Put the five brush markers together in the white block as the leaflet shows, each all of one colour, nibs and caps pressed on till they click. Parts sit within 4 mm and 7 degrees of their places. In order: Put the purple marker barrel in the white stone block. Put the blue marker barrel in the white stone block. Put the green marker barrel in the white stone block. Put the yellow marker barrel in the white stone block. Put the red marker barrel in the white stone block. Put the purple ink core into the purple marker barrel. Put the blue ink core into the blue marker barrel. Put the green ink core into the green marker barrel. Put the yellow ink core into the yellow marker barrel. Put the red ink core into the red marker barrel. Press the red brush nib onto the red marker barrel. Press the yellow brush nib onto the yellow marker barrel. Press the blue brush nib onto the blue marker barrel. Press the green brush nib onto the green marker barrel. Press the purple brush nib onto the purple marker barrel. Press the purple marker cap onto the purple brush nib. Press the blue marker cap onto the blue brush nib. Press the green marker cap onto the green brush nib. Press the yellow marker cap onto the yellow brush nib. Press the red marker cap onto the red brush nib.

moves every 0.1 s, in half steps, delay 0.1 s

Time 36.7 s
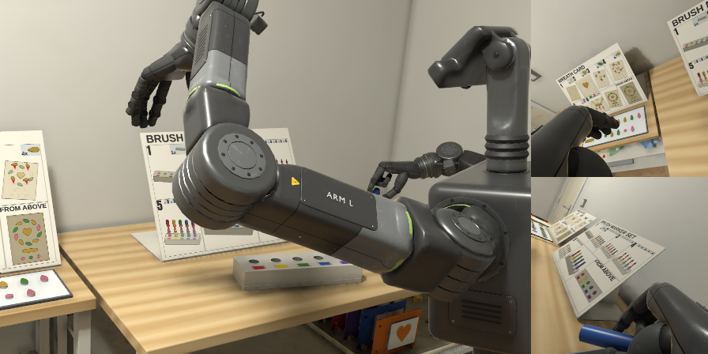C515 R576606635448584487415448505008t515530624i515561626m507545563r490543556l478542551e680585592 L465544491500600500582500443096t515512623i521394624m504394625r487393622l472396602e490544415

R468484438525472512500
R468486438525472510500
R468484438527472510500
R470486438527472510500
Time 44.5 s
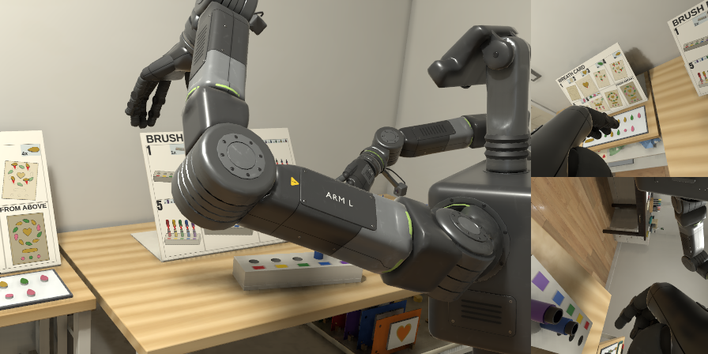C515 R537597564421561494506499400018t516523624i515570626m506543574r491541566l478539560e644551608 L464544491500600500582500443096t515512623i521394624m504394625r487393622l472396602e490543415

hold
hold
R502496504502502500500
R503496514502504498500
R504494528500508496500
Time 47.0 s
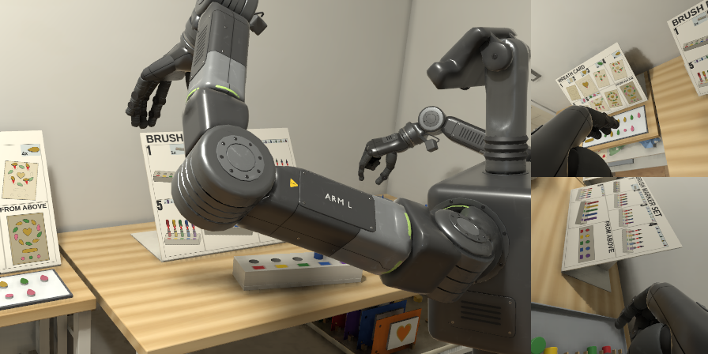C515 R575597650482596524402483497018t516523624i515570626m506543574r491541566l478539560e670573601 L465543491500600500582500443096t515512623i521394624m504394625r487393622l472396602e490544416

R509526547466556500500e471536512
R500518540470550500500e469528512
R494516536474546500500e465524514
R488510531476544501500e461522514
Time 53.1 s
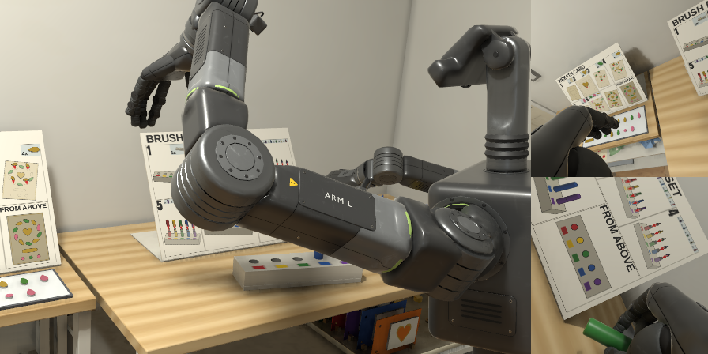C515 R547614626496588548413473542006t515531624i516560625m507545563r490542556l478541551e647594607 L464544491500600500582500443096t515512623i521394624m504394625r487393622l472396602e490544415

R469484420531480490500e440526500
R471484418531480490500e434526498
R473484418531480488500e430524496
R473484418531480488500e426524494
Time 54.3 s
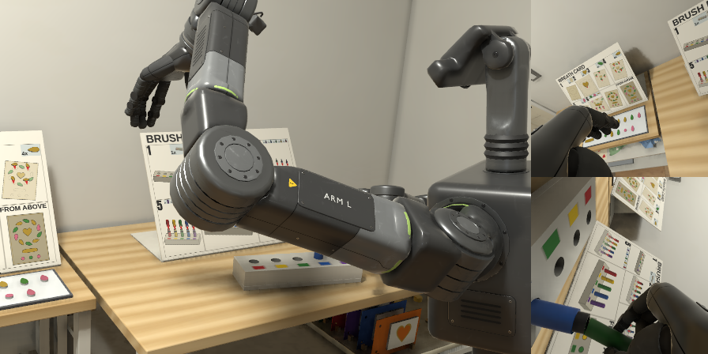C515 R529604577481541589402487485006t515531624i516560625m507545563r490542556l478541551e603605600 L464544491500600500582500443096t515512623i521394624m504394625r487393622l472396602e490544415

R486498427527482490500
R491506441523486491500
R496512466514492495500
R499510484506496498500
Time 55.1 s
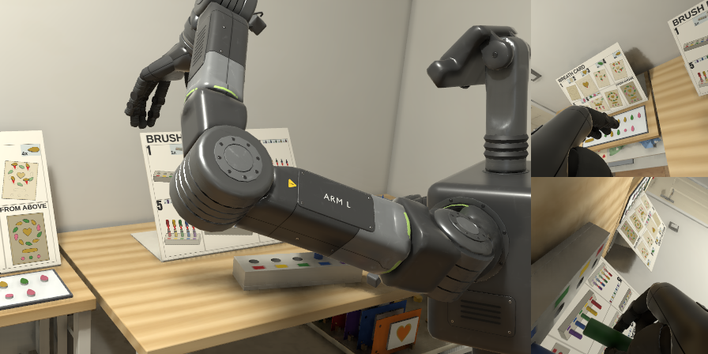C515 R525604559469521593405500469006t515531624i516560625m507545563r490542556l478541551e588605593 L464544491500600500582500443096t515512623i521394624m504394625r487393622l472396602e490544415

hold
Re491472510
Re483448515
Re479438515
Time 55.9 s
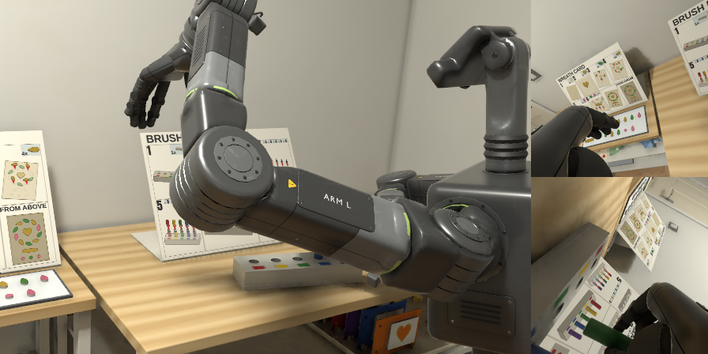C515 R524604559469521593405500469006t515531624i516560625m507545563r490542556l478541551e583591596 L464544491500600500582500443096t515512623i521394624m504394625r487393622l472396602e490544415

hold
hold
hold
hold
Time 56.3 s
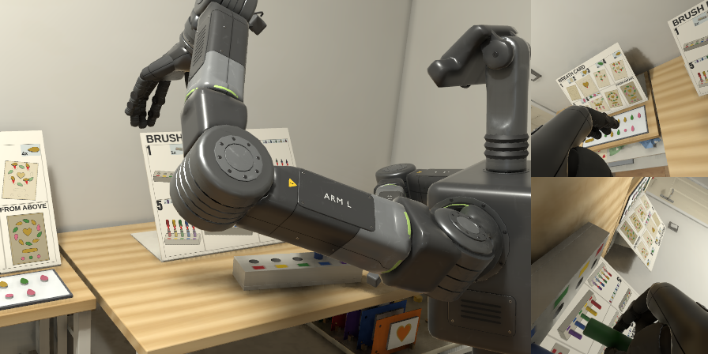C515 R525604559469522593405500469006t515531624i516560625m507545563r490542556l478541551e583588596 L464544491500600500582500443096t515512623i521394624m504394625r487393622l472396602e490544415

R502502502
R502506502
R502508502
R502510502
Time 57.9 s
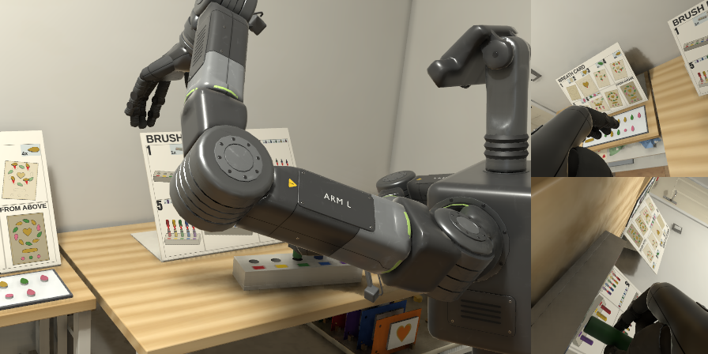C515 R524613559470522593405500469005t516532623i516561626m507545563r490543556l478542551e584593596 L464544491500600500582500443096t515512623i521394624m504394625r487393622l472396602e490544415

R502508500
R502510500
R504510500
R504510500
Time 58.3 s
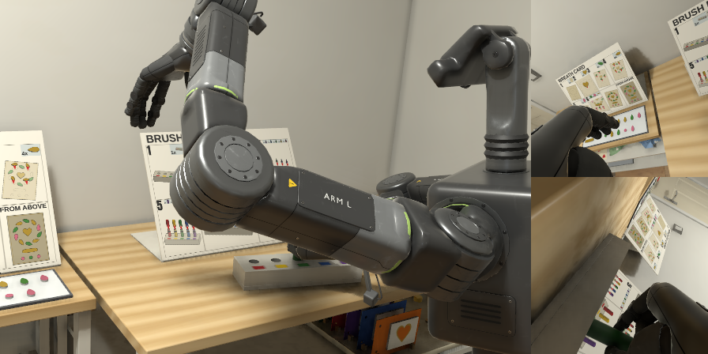C515 R524615559469522593405500469005t515532623i516561626m507545563r490543556l478542551e585594596 L464544491500600500582500443096t515512623i521394624m504394625r487393622l472396602e490544415

R502508502
R502510500
R502510500
R502508500e498498500
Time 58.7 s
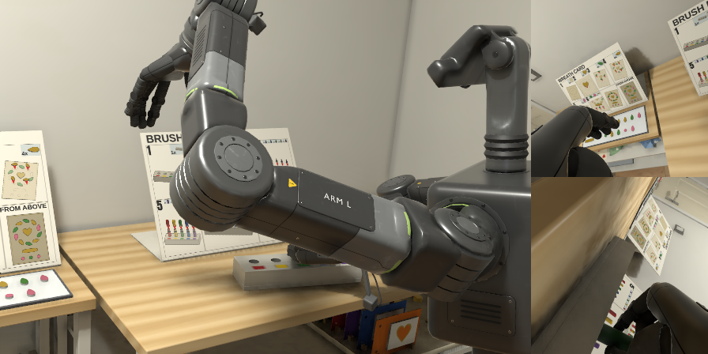C515 R524618559470522593405500469005t515532623i516561626m507545563r490543556l478542551e585596596 L464544491500600500582500443096t515512623i521394624m504394625r487393622l472396602e490544415

R502508500
R502510500
R502510500
R502510500
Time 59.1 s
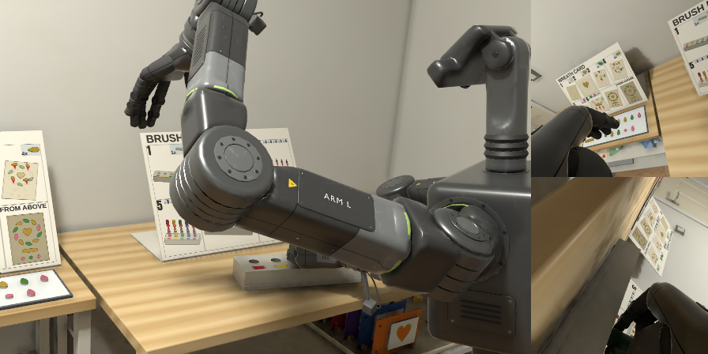C515 R524620559470521593405500469005t515532623i516561626m507545563r490543556l478542551e585596595 L464544491500600500582500443096t515512623i521394624m504394625r487393622l472396602e490544415

R502510500
R502508500
hold
hold
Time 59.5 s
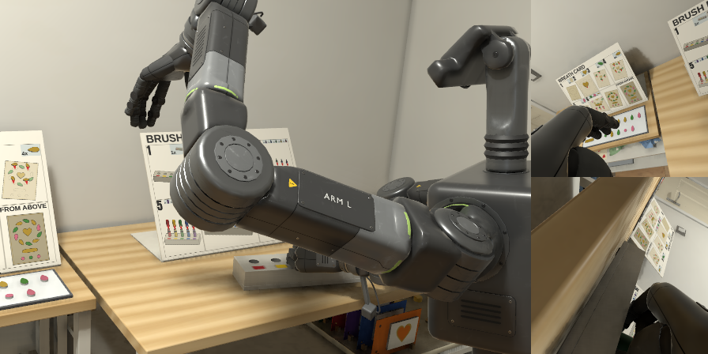C515 R524622560469521593405500469006t515532623i516561626m507545563r490543556l478542551e585597595 L464544491500600500582500443096t515512623i521394624m504394625r487393622l472396602e490544415

hold
Rt502510497i502489496
Rt500502500i500498500
R502496500t500499500i500501500
R504494500t500499500i500501500
R504484500t500499500i500502500
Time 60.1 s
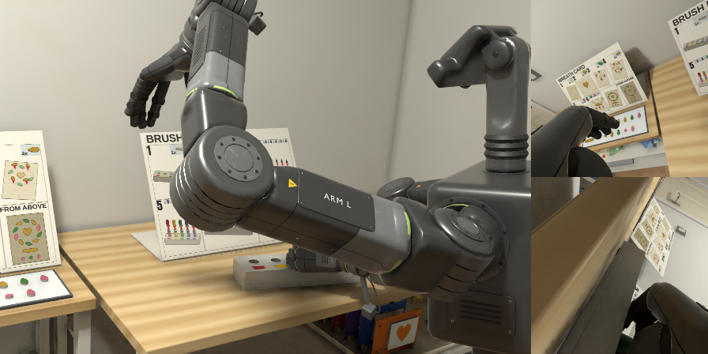C515 R524622559469522593405500469009t515530624i516562626m507545563r490543556l478542551e585597595 L464544491500600500582500443096t515512623i521394624m504394625r487393622l472396602e490544415

R502472502t500498500i499502500
R502454508t500493500i499508499m500499503r500498502l500499502
R505440520m500500504r500499504l500499503e509460521
R507438549t500496501i500505500m500497506r501497505l501498505
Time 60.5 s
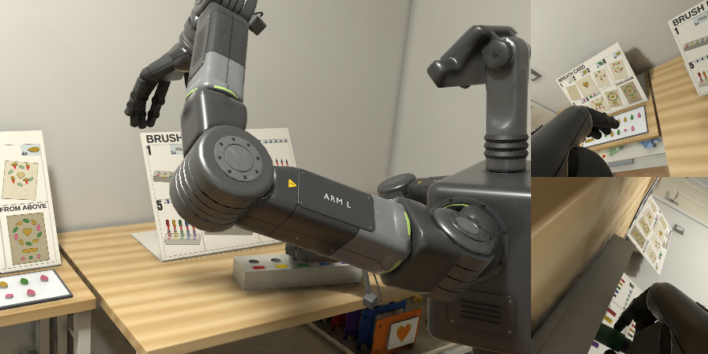C515 R524615561469522593405500469015t515526624i515567625m507544564r490542557l478542552e585595596 L464544491500600500582500443096t515512623i521394624m504394625r487393622l472396602e490544415

R510446577t500499500m500499507r500499506l501499503
R516460595m500500506r500500504l501498504
R524470604m499501504r500501503
R532478604r500500502l501499503e626458541
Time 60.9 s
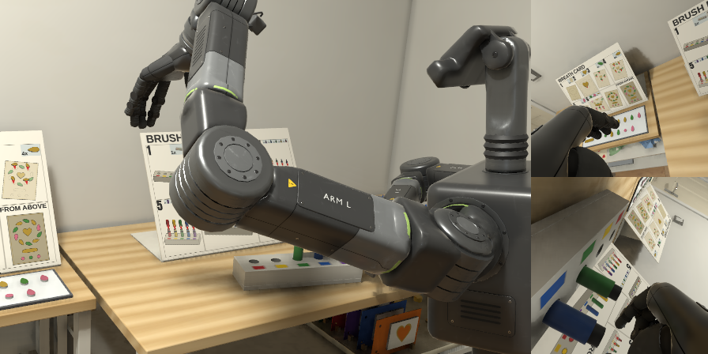C515 R527605577470522593405500469018t515523624i515571626m507543572r490541563l478539557e599585606 L464544491500600500582500443096t515512623i521394624m504394625r487393622l472396602e490544415

R538482602m500500502r500500502e632460530
R544488599e637470516
R551492595r500500501e636476502
R561494592e637478490
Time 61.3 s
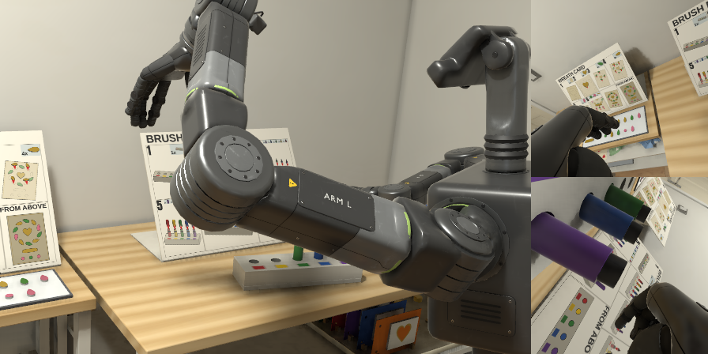C515 R535602598470522593405500469019t515523624i515571626m506543574r490541565l479539559e626577612 L464544491500600500582500443096t515512623i521394624m504394625r487393622l472396602e490544415

R567496584
R574500578
R574504568
R561508550
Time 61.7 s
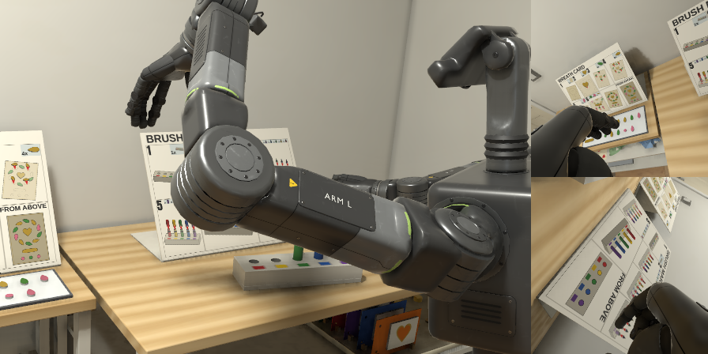C515 R549602616470522593405500469019t515523624i515571626m507543574r490540566l479539559e654574608 L464544491500600500582500443096t515512623i521394624m504394625r487393622l472396602e490544415

R542510531
R521506513
hold
hold
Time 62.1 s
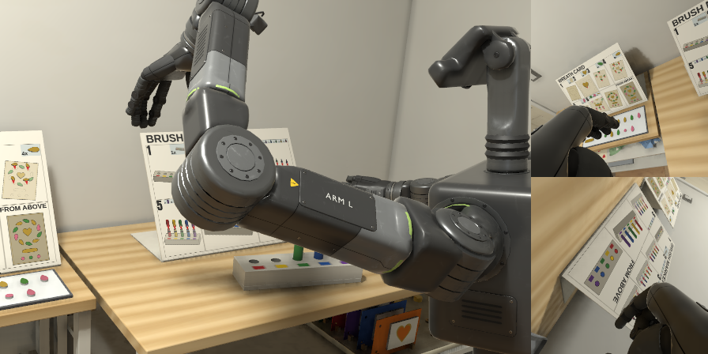C515 R557604622469522593405499469019t515523624i515571626m507543574r490540566l479539559e668572602 L465544491500600500582500443096t515512623i521394624m504394625r487393622l472396602e490544415

hold
hold
R502500500 L502490498
Re496486502 L504480496e500492504
Re492476504 L504470496e500484506
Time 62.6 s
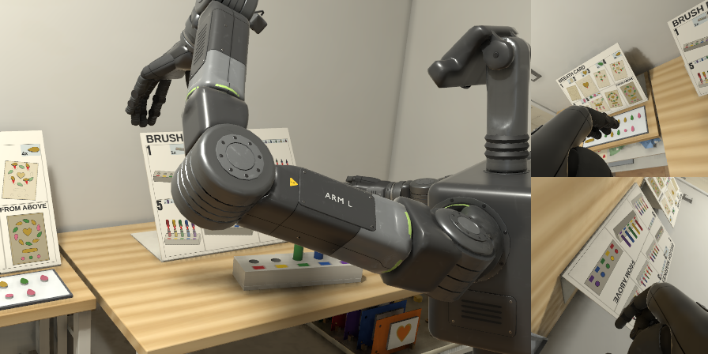C515 R557605622469522593405500469019t515523624i515571626m507543574r490540566l479539559e668572602 L465543491500600500582500443096t515512623i521394624m504394625r487393622l472396602e490544416

R500498498e488470503 L502466496e502478506
Re488470503 L502466496e502474506
R500500498e488468503 L500464498e504470504
R500498498e488472503 L500468500e504472504
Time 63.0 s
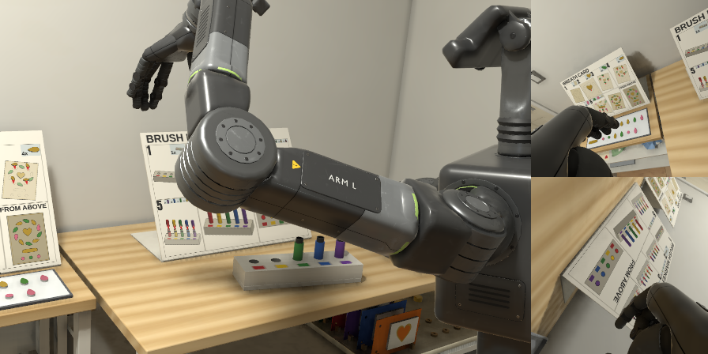C515 R556604622470522593405499469019t515523624i515571626m507543574r490540566l479539559e666567603 L465535490500600500582500443096t515512623i521394624m504394625r487393622l472396602e490539417

Re492478502 L498476500e504480506
R500496498 L498480500e502484504
L498490500e500494504
L500498500
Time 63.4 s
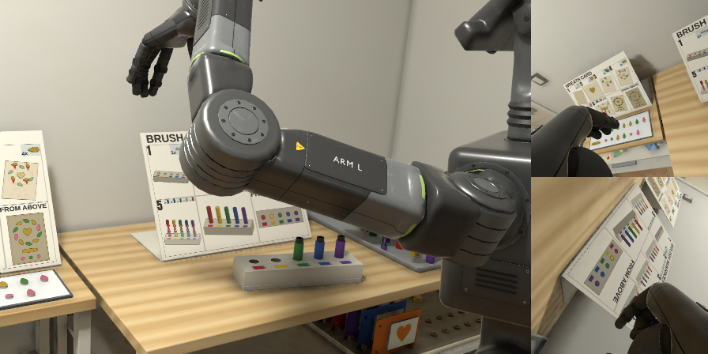C515 R556604622469522593405499469019t515523624i515571626m507543574r490540566l479539559e664562603 L465531491500600500582500443096t515512623i521394624m504394625r487393622l472396602e491534418

hold
hold
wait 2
R504498502496502502500
R508498506488506503500
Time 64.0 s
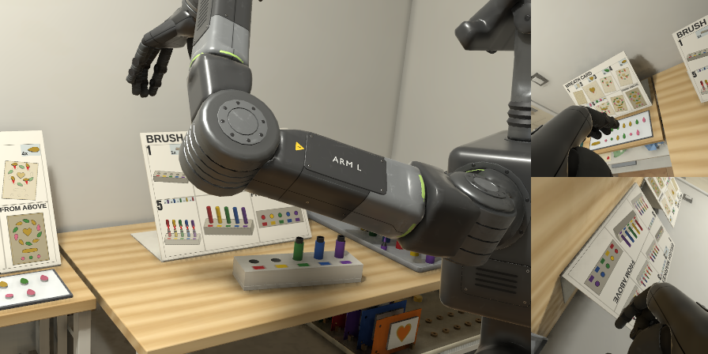C515 R556604622469522593405500469019t515523624i515571626m507543574r490540566l479539559e664562603 L465531491500600500582500443096t515512623i521394624m504394625r487393622l472396602e491535419

R511498513480510507500
R515498517471512510500
R517500519467514512500
R517500519467516510500
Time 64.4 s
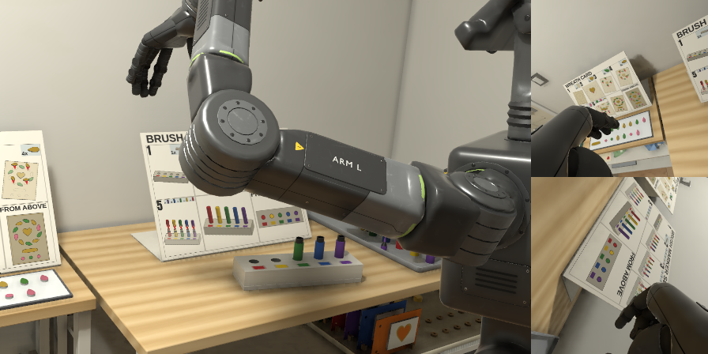C515 R559605624474533591403491475019t515523624i515571626m507543574r490540566l479539559e666561602 L464531491500600500582500443096t515512623i521394624m504394625r487393622l472396602e491535419

R517500521467516510500
R515500521467516512500
R517502521467516512500
R517500521467514510500
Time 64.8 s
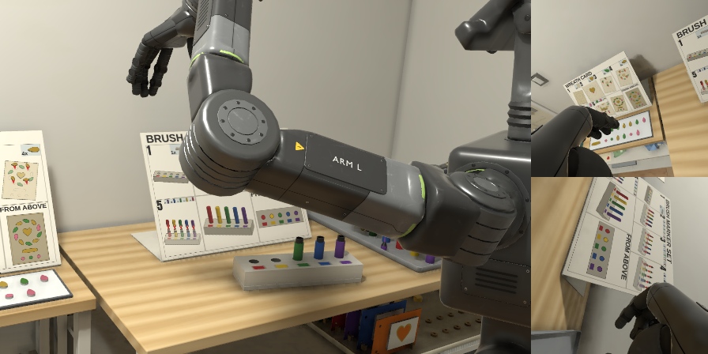C515 R562606628480553583403479490019t515523624i515571626m507543574r490540566l479539559e669560601 L465531491500600500582500443096t515512623i521394624m504394625r487393622l472396602e491535419

R517500521467514510500
R517502521467516510500
R519502523467516512500
R519502523467516512500
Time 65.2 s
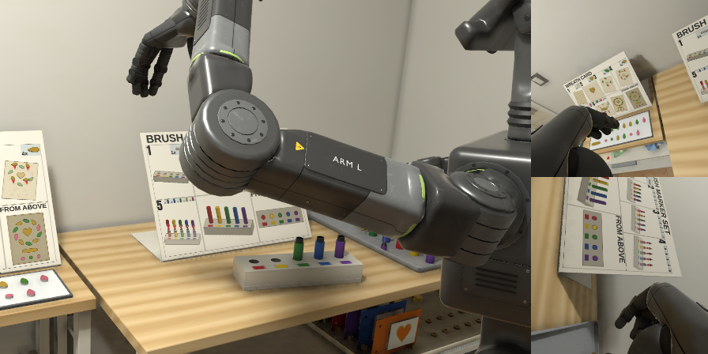C515 R566608633484570570405471507019t515523624i515571626m507543574r490540566l479539559e673558599 L465531491500600500582500443096t515512623i521394624m504394625r487393622l472396602e491535419

R519502523467516510500
R517504521467514510500
R517504521467514510500
R519504523467516512500
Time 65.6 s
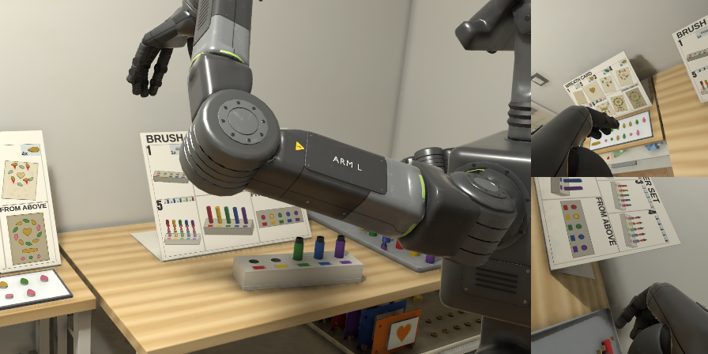C515 R570609637485583553409467525019t515523624i515571626m507543574r490540566l479539559e675558597 L465531491500600500582500443096t515512623i521394624m504394625r487393622l472396602e491535419

R519504523467516512500
R519504523467516510500
R519504521467516510500
R519506521467516510500
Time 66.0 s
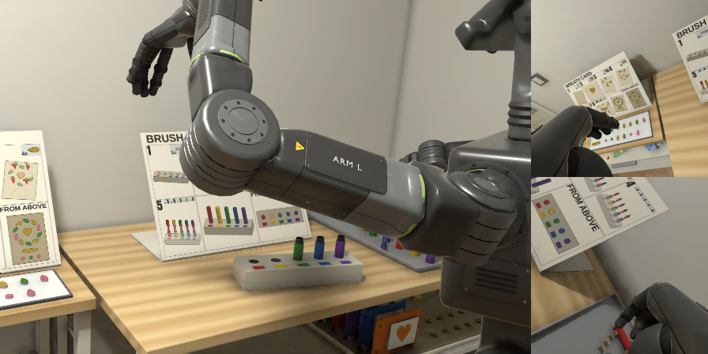C515 R573611641483593533416469543019t515523624i515571626m507543574r490540566l479539559e677557596 L465531491500600500582500443096t515512623i521394624m504394625r487393622l472396602e491535419

R519508523467514510500
R519506523469514512500
R519506521467516512500
R519508521467516512500
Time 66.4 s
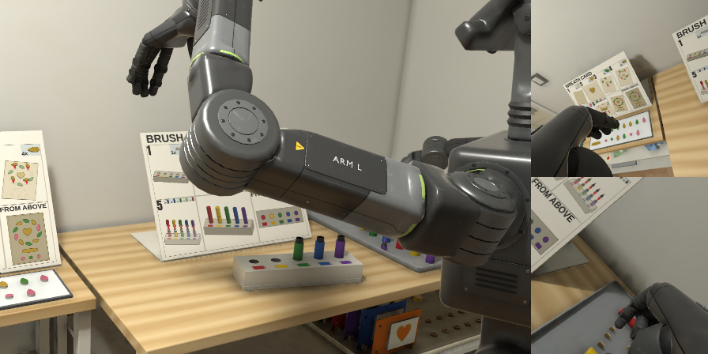C515 R577613646477597513423474559019t515523624i515571626m507543574r490540566l479539559e678557596 L465531491500600500582500443096t515512623i521394624m504394625r487393622l472396602e491535419

R517510521467516510500
R517512519467516510500
R517514519467516510500
R515518517467514512500
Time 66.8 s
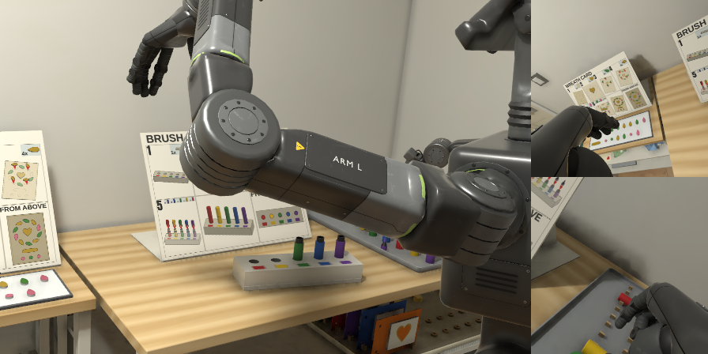C515 R581616650470595493433484572019t515523624i515571626m507543574r490540566l479539559e677557596 L465531491500600500582500443096t515512623i521394624m504394625r487393622l472396602e491535419

R511520513469514512500
R507522510473514510500
R506522504480510507500
R504518500488506503500
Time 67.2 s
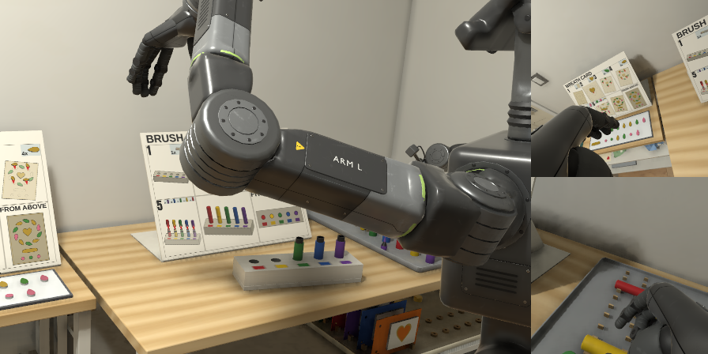C515 R583620652461589476442496581019t515523624i515571626m507543574r490540566l479539559e675558597 L465531491500600500582500443096t515512623i521394624m504394625r487393622l472396602e491535419

R500508498
R500502498
R500498498
hold
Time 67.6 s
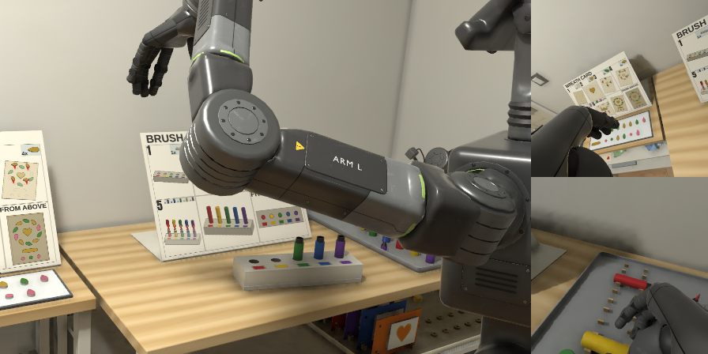C515 R583623653459587472444500583019t515523624i515571626m507543574r490540566l479539559e674558598 L465531491500600500582500443096t515512623i521394624m504394625r487393622l472396602e491535419

hold
hold
hold
R498496496
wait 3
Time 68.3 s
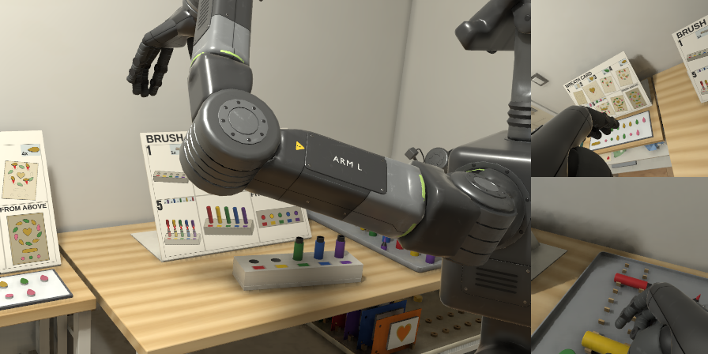C515 R583623652459587472444500583019t515523624i515571626m507543574r490540566l479539559e674558598 L465531491500600500582500443096t515512623i521394624m504394625r487393622l472396602e491535419

R502508500
R502520500
R500530500
R500530500t500501501i500496500
R500522498t500504501i500494500
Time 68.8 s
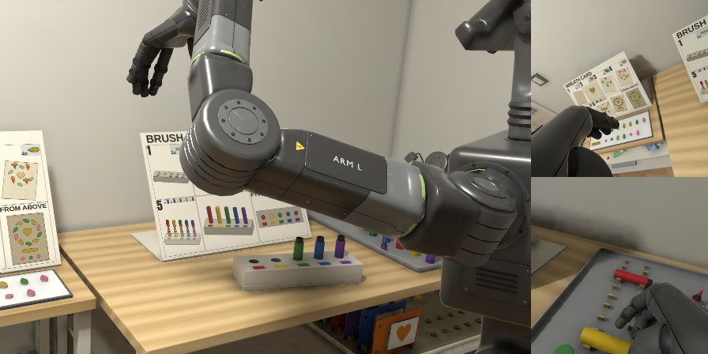C515 R583627653459587472444500583019t515523624i515571626m507543574r490540566l479539559e673559599 L465531491500600500582500443096t515512623i521394624m504394625r487393622l472396602e491535419

R500512498t500504500i500494499
R500504498t500506500i500494500
Rt500506500i500495500
Ri500495500
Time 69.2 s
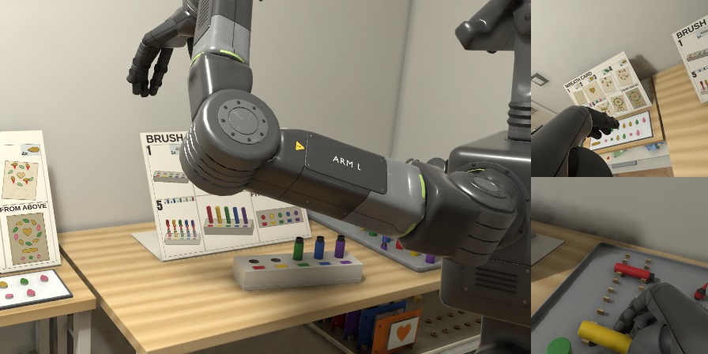C515 R583630653459587472444500583012t515527625i515564625m507543574r490540566l479539559e672560599 L465531491500600500582500443096t515512623i521394624m504394625r487393622l472396602e491534419

Rt499505500i500499500
Rt500505498i501494498m500500499
Rt500512496i502487496m500500497r500500498l500501498
Rt501518493i503480493r500500497l500500497
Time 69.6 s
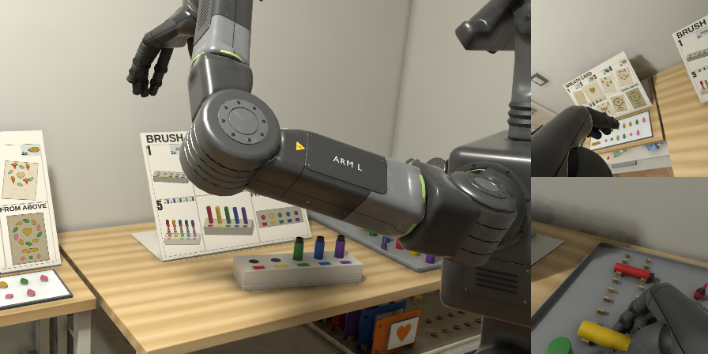C515 R583630653459587472444500583008t516530625i515563626m507543574r490540566l479539559e672560599 L465531491500600500582500443096t515512623i521394624m504394625r487393622l472396602e491535419

R498492498t500511497i502489497m500500497l501500497
R498482496t500512496i502488496m500500497r500500497l501501497
R493462488506496496500t500508498i502492498m500500497r500500497l501501498
R483440475515492491500m500500497l500500498
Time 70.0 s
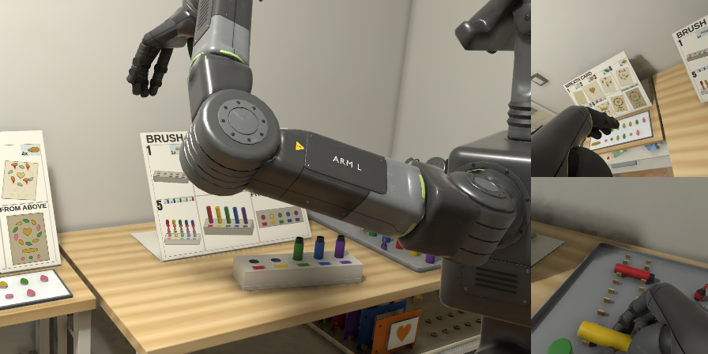C515 R583629653459587472444500583007t516531624i516561626m507543571r490540562l479539556e672559599 L465531491500600500582500443096t515512623i521394624m504394625r487393622l472396602e491535419

R468432458523488487500m500500497r500500497l500500498
R453434439527486484500t501510498i501490497m500500497l500500498
R442444425531484482500t501512497i501488496m500500497r500501497l500501498
R437454418533484482500t502514496i501487495m500500497
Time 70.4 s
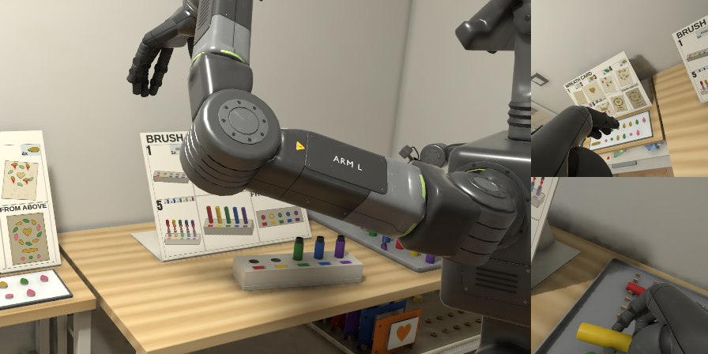C515 R577618645469593482437494578007t515530624i516561626m507544567r490540559l479540553e675558598 L465531491500600500582500443096t515512623i521394624m504394625r487393622l472396602e491535419

R435464416533484482500t502515496i502485495l500501499
R435468414533484480500t502517494i502484494m500501498r499501499l500501499
R435470416531486482500t502519494i503483494
R435472414531484482500r500501499l500501499e428504532
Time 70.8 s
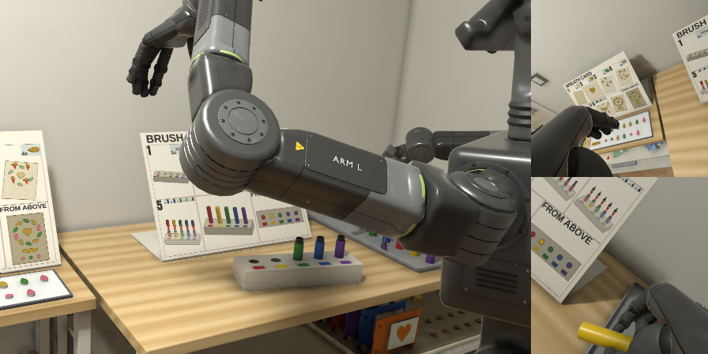C515 R565610629483598502427486567007t515530624i516560625m507544564r490541557l478541552e669558601 L465531491500600500582500443096t515512623i521394624m504394625r487393622l472396602e491535419

R437476412531484482500r500501499e414496533
R437478412531484480500e398496532
R437480410533484480500
R437480410533484480500
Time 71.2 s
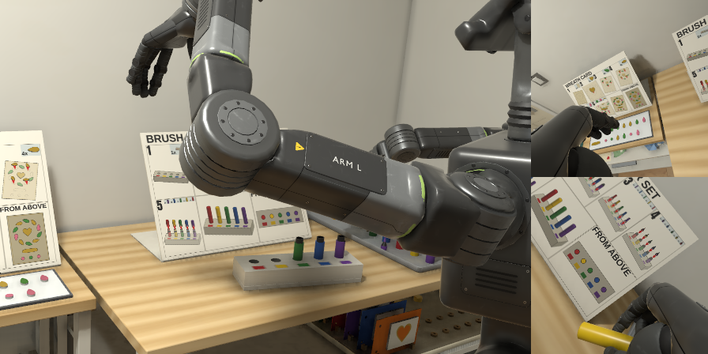C515 R551605611495597523418482555007t515531624i516560625m507545563r490542556l478542551e651558608 L465531491500600500582500443096t515512623i521394624m504394625r487393622l472396602e491535419

R439484410531484482500t502516495i502485495
R439484410531484482500t503518494i503483494r500501500e356490494
R439486408531484480500t502516495i502485495e351486481
R439486410531484480500t502514496i502487496e352484465
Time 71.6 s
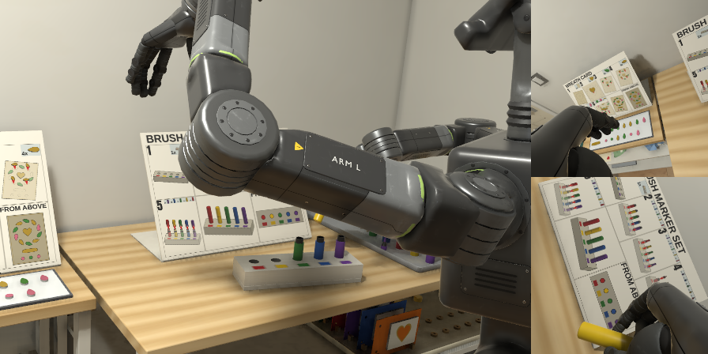C515 R538601594503589545410483541007t516531624i516561625m507545563r490543556l478542551e623558609 L464531491500600500582500443096t515512623i521394624m504394625r487393622l472396602e491534419

R441492408531484480500t502512496i501489496e357486452
R441494410531484482500t501508498i501492498e365486438
R443502411531484482500e374490429
R445506411531484482500t501509498e384494421
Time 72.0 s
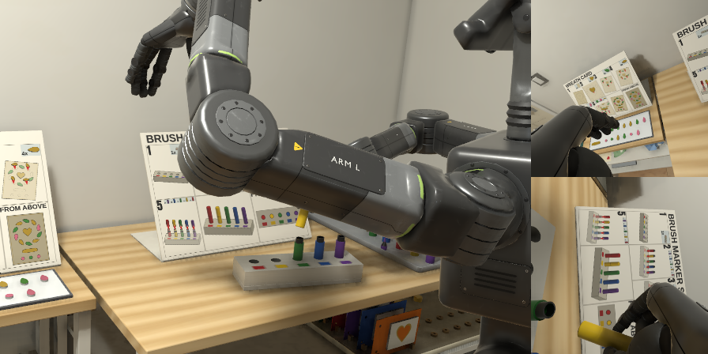C515 R525599576509575565404489527007t516530624i515561625m507545563r490543556l478542551e592555600 L464531491500600500582500443096t515512623i521394624m504394625r487393622l472396602e491534418

R451522417531484484500e399504416
R456540425531484484500e413514415
R471548446523488487500e440520434
R486542471515492491500
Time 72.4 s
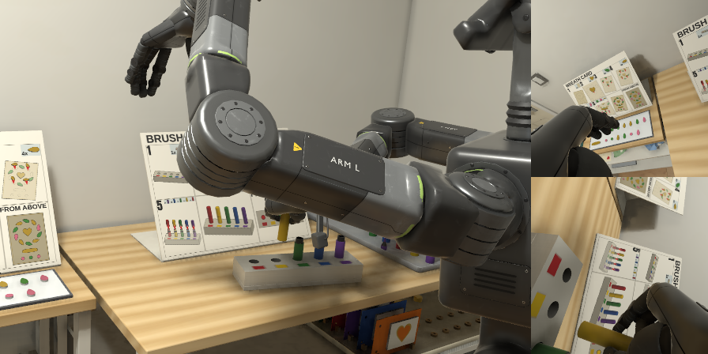C515 R514603559510557582401497514008t516530624i515561626m507545563r490543556l478542551e570555583 L464531490500600500582500443096t515512623i521394624m504394625r487393622l472396602e491534418

R497528490
R502512498502498500500
hold
hold
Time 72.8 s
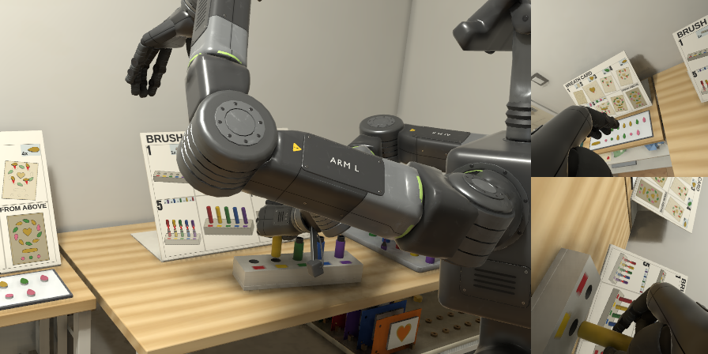C515 R512609555509551586401500510008t516530624i515561626m507545563r490543556l478542551e566559577 L464531491500600500582500443096t515512623i521394624m504394625r487393622l472396602e491534419

hold
hold
R504498502
R506498504
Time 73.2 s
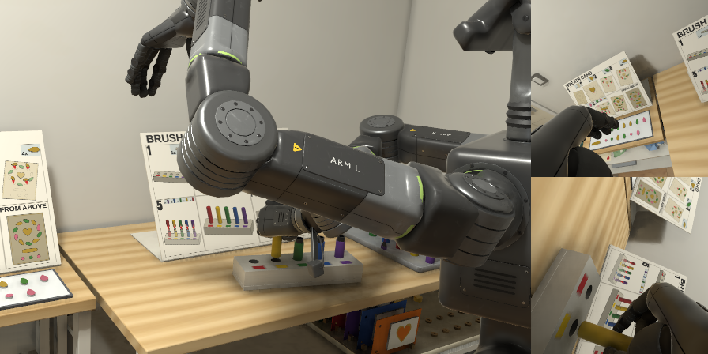C515 R512609555509551586401500510008t516530624i515561626m507545563r490543556l478542551e566559577 L464531491500600500582500443096t515512623i521394624m504394625r487393622l472396602e491534419

hold
R504498502
hold
hold
R502500500
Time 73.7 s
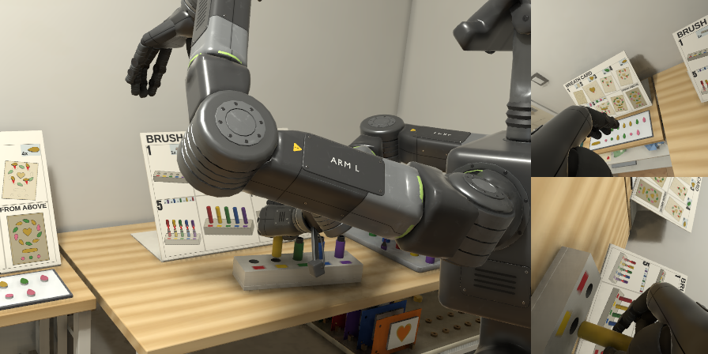C515 R512610555509551586401500510008t516530624i515561626m507545563r490543556l478542551e566558578 L464531491500600500582500443096t515512623i521394624m504394625r487393622l472396602e491535419

R502502498
R502506498
R504508498
R504510500
